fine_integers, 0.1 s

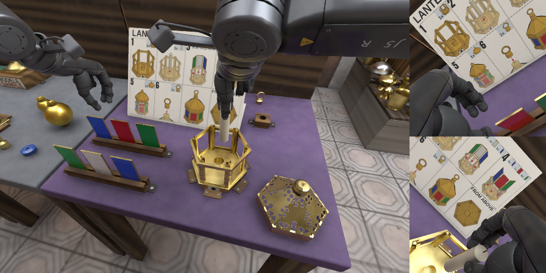R 522 11 208, 0 -1 -100, 100 4 0, 13, tips 16 32 124, 24 61 126, 5 61 126, -10 43 56, -22 42 51. L 571 327 177, 0 0 -100, -99 14 0, 19, tips 15 -29 125, 24 -64 126, 6 -64 125, -10 -40 66, -21 -39 60. Base. Head 6 32. Camera 190 12 450, 71 9 -70, 11 -99 -2
52200,1101,20776,21729,22592,-4,1330,1572,3242,12428,2419,6077,12558,545,6067,12551,-1002,4272,5597,-2176,4166,5093,57079,32654,17678,20641,-23662,-10,1929,1509,-2948,12472,2385,-6358,12564,614,-6397,12508,-1006,-4014,6588,-2132,-3912,5962,0,0,0,1133,5602

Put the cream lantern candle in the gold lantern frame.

51519,1846,16564,21750,22640,-24,33,1749,5408,11639,2227,5066,12230,531,5000,12087,-1013,4294,5561,-2118,4099,5103,57093,32634,17690,20642,-23661,-18,1902,1517,-2930,12475,2391,-6378,12569,617,-6404,12506,-1010,-4018,6564,-2102,-3915,5926,12,3,3,1143,5619
